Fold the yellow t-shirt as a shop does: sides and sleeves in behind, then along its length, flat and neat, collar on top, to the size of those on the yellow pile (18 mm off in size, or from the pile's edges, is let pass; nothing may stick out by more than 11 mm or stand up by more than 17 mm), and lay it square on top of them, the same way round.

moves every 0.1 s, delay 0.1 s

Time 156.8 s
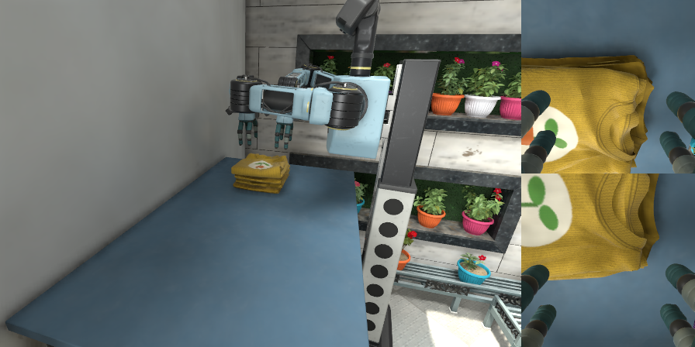C521 R527572525498600508524493597093t519445632i519554631m481554631r481446632e559509590 L490572535505600506523493597092t518554631i519446631m481446632r481554631e492521455

R496489487497500501500t500495500i500506500m500506500r500494500 L496489487497500500500t500505500i500494500m500494500r500506500
R496490487 L496489487497500500500t500504500i500496500
R496490487497499501500t500495500i500505500m500505500r500495500 L496489487497500501500t500505500i500495500m500495500r500505500
R496490487 L496490487497500501500
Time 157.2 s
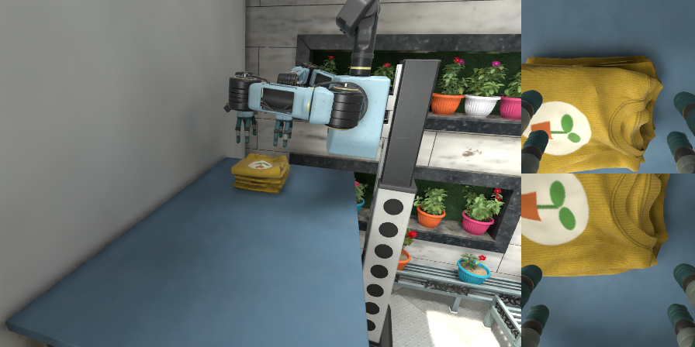C521 R526569522497600505524496597105t519440631i519560631m481560631r481440631e557508588 L489569531504600503523496597104t518560631i519440631m481440632r481560631e491519453

R496490487497500500500t500495500i500505500m500505500r500495500 L496490487497501501500t500505500i500495500m500495500r500505500
R495491487497500500500 L496490488
R496491488 L496491488497500500500
R497493491498500501500 L497494491498500500500
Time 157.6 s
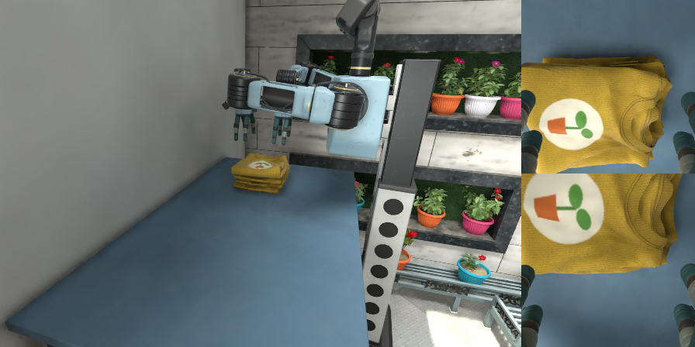C521 R524566518497600502524498597112t519434631i519565631m481565631r481435631e555508587 L487566528503600501524498597112t518565631i519435631m481435631r481565631e491517451

L499496494
hold
hold
hold
